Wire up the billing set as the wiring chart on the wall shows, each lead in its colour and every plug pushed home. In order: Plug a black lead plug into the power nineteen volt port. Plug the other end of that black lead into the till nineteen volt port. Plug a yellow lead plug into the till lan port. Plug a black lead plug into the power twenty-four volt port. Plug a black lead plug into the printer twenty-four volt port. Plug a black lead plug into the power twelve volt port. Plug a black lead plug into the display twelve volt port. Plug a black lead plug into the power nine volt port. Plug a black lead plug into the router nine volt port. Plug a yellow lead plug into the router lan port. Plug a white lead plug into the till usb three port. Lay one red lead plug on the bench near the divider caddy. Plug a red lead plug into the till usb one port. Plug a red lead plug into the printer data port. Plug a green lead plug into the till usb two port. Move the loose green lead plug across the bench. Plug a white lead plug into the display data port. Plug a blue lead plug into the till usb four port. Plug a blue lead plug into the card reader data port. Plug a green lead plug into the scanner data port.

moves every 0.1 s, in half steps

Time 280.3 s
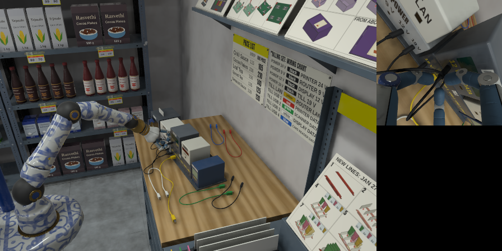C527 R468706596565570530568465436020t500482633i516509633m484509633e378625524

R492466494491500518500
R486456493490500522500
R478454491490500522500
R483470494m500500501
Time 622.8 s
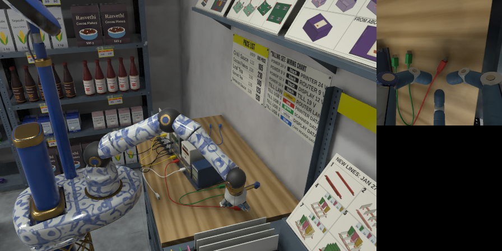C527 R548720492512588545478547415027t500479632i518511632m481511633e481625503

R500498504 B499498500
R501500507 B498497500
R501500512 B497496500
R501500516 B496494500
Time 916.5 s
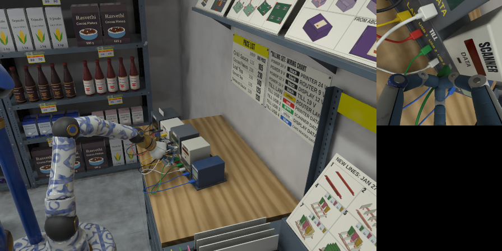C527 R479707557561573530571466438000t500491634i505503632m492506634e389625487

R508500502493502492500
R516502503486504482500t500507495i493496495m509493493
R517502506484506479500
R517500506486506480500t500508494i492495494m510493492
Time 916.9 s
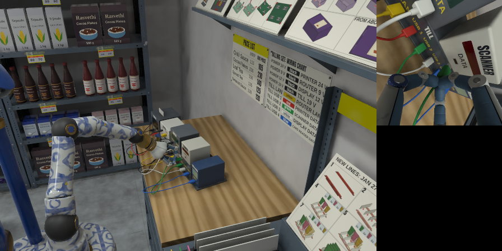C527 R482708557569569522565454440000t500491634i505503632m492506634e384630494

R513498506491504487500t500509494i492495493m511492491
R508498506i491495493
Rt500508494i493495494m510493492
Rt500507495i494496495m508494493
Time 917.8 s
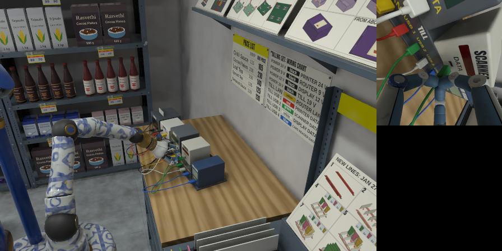C527 R485707558573566518561448441000t500491634i505503632m492506634e382633498

R504500502
R505498503
R506498501
R506500501
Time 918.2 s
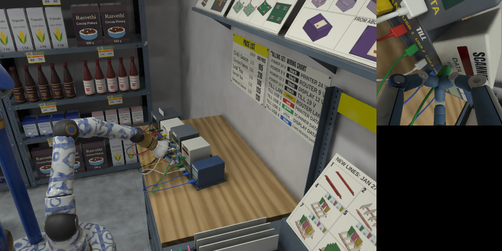C527 R485707558573566518561448441000t500491634i505503632m492506634e383633498

R507500504i493496495m509493493
Rt500508494i493495494m510493492
Rt500509494i492495493m511493491
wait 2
R507502504t500510493i491494492m512492490
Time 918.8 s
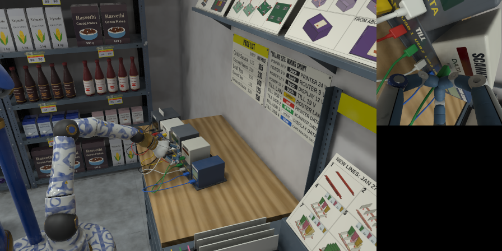C527 R486707559573566518561448441000t500491634i504503632m492506634e383633499

R509502504i490494492
R512502503
R512500503
R513500506
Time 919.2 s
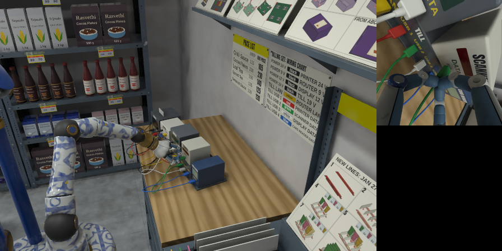C527 R486707559573566518561448441000t500491634i504503632m491505634e384634499

R513500506
R513500504
R514502503
R513502502
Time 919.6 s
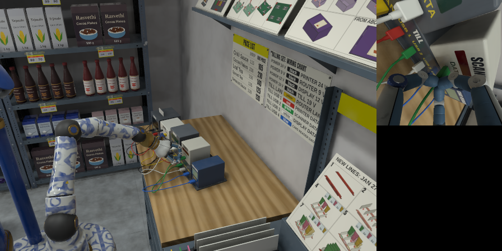C527 R488707560573566518561448441000t500491634i504503631m491505634e385634500

R508500502
hold
hold
R508502502t500512492i489494491m515492488
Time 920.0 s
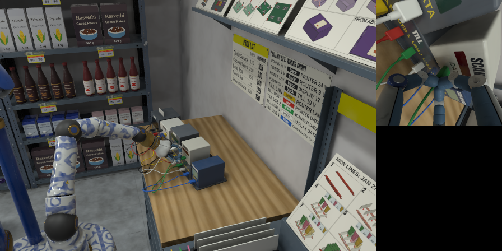C527 R488707560573566518561448441000t500491634i504503631m491505634e385634500

R510502503
Ri489493491
hold
hold
R505500498t500510492i491494492m513493489
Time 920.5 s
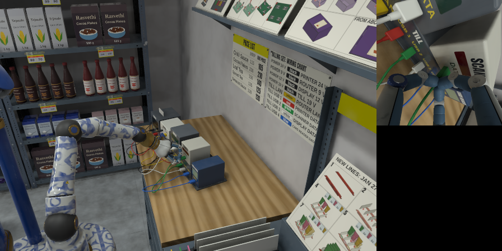C527 R488707560573566518561448441000t500491634i504503631m491505634e385634500

R502500496t500503496i499499497m506497494
R499502497t500495498i508504500m497502497
R497500496t500492500i511506502m494504499
Rt500492500i510506502m492504500
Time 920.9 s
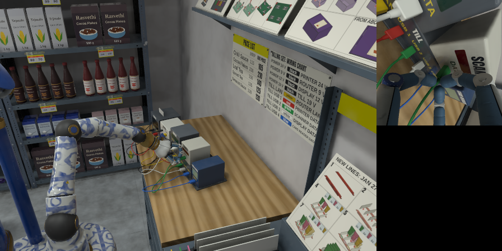C527 R487707559573566518561448441012t500485633i512506632m488507632e385634499

Rm495503501
R498494499t500499500
R496488498501500503500
R494476495504502515500
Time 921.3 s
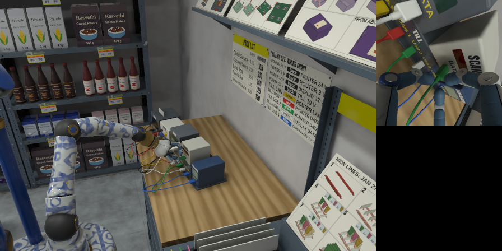C527 R487706559573566519562449440020t500482633i516509632m485509632e385633498

R493466492508504529500
R487456489510502534500
R481452489510500534500
R484468492506500523500
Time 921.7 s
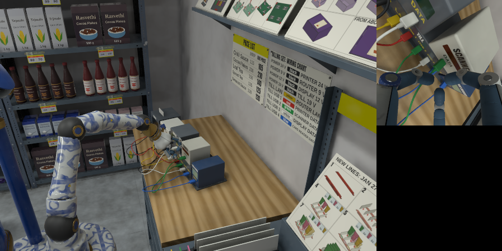C527 R484698557557579522570467436020t500482633i516509632m485509632e394625487

R495488497
hold
R500500500
hold
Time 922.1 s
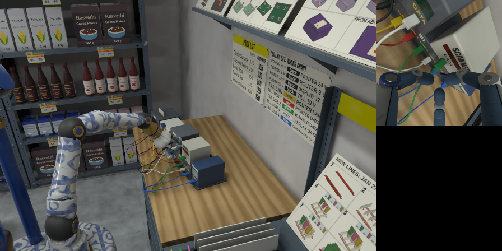C527 R483696557554581523571471436020t500482633i516509632m485509632e395625485

B499502500
B497505500
B495509500
B493513500
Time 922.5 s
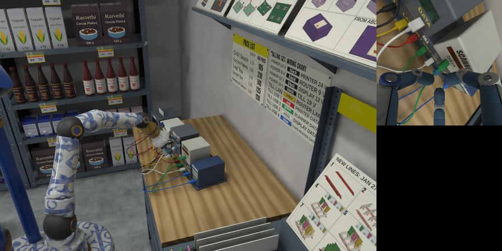C527 R480696559554581523571471436020t500482633i516509632m485509632e393625487

B491517500
B489520500
B488524500
B487527500
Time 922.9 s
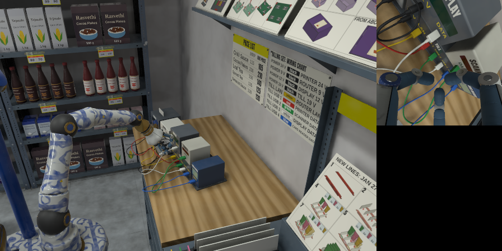C527 R472696566554581523571471436020t500482633i516509632m485509632e385625493

B485529500
B483532501
B482534501
B481536500
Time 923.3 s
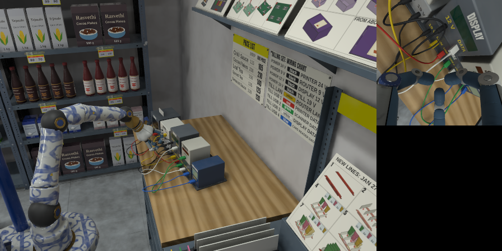C527 R458697575554581523571471436020t500482633i516509632m485509632e373625502

B480538500
B480539500
B480540500
B479541500
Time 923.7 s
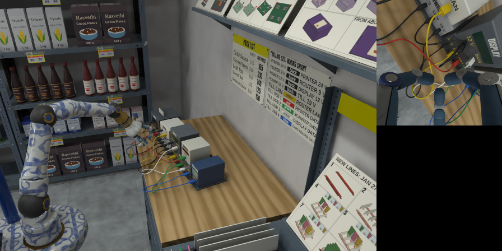C527 R445697586554581523571471436020t500482633i516509632m485509632e357625514

B479540500
B479540500
B479540501
B480539501
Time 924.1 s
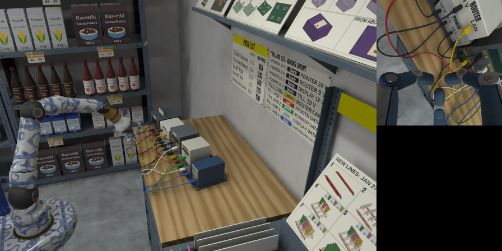C527 R426696599554581523571471436020t500482633i516509632m485509632e341625526

B481537500
B482535500
B483533500
B484530500
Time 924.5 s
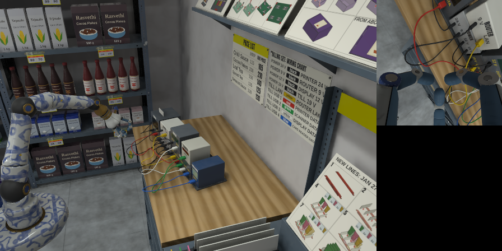C527 R413696610554581523571471436020t500482633i516509632m485509632e327625536

B485528500
B487525500
B489522500
B491519500
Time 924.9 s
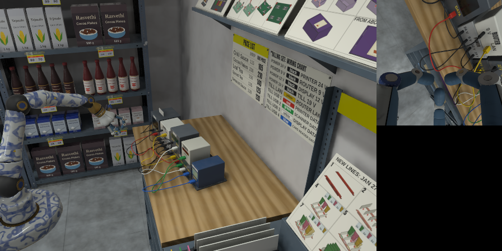C527 R403696617554581523571471436020t500482633i516509632m485509632e317625544

B493515500
B494511500
B496507500
hold
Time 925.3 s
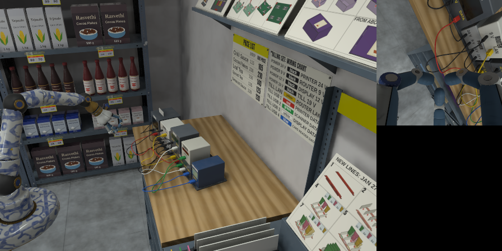C527 R399696620554581523571471436020t500482633i516509632m485509632e312625547

hold
hold
hold
hold
hold
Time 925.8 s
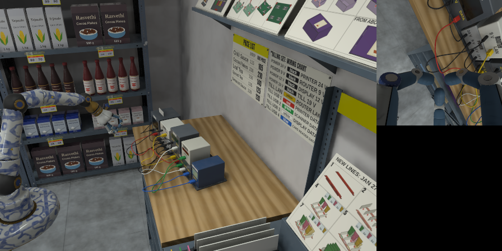C527 R399696619554581523571471436020t500482633i516509632m485509632e312625547

R515468492506506501500t500496499i503502500m496502500
R532440485511514501500t500490500i508505500m491505500
R548446475516520504500t500486501i513507502m487507502
R558466473520526505500t500486506i515509509m485508509
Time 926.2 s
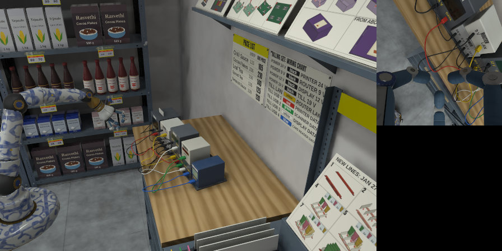C527 R406687616555580524565477428037t500473633i522513633m477513633e314624545

R562478470522526504500t500482513i513508512m487507512
R561480468522526504500t500481512i514508510m486508510
R558482464522526504500t500481507i516509506m484509506
R553486466523526503500t500484502i517510503m483510503
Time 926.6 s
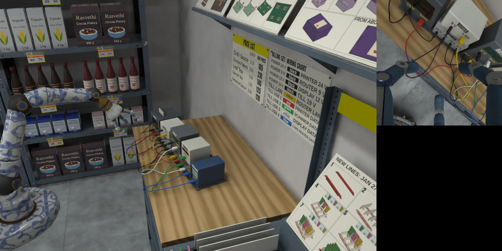C527 R419683609557578526550492413080t500450647i541524646m459523645e319624544

R547490463523526503500t500484500i517510501m483510501
R540492460522526504500t500482499i516509500m484510500
R534494454524526505500t500481500i516509500m484509500
R528496452524524505500t500486501i514508500m486508500
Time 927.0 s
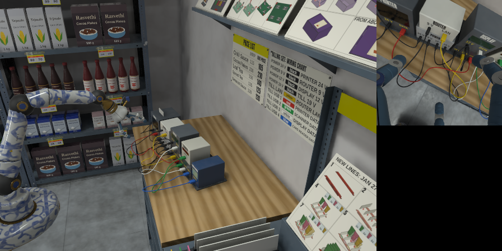C527 R428681601560575528531510405128t500428647i562536647m438536647e322624541

R527498451524524505500
R526500452523524507500t500494499
R523500453523524507500t500497499
R520500454521522506500
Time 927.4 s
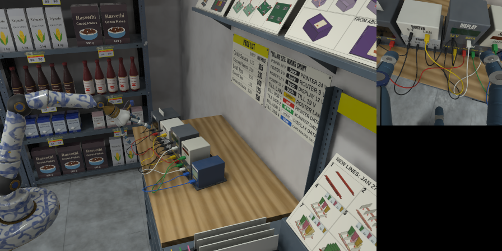C527 R433681591561573530515527405142t500418647i571541647m429541647e323622536

R514500471513514502500
hold
R500500500500500500500
hold
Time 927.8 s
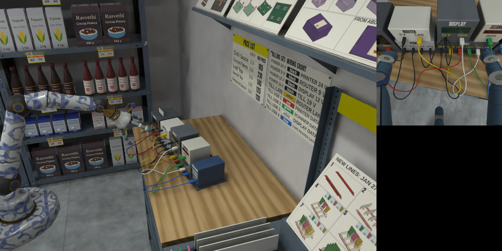C527 R436681586563572531506535406142t500418647i571541647m429541647e323621535

hold
hold
hold
R499500502
hold
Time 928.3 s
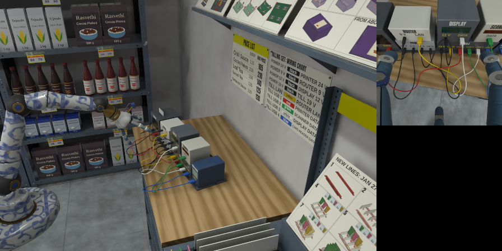C527 R436681586563572531506535406142t500418647i571541647m429541647e323621535

hold
hold
hold
hold
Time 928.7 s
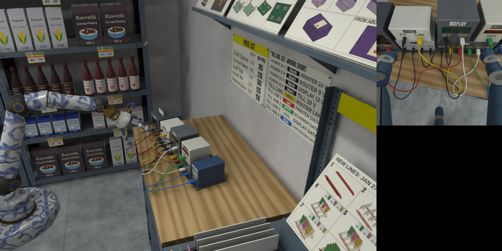C527 R436681586563572531506535406142t500418647i571541647m429541647e323621535

hold
hold
hold
hold
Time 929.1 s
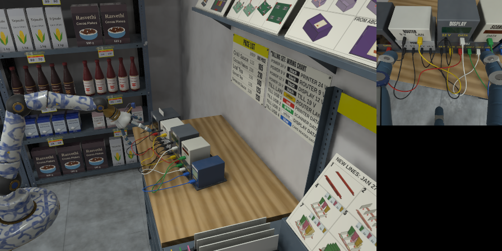C527 R436681586563572531506535406142t500418647i571541647m429541647e323621535

done
